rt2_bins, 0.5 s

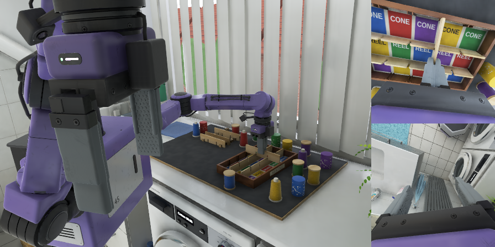R 403 -409 494, 0 0 -100, 0 100 0, 94. L 451 546 77, 0 0 -100, 52 86 0, 3. Base. Camera 546 -631 622, -32 89 -33, 95 31 -7

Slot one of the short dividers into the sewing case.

0 128 128 128 128 128 128 0 128 128 112 128 128 128 254 128 128 128
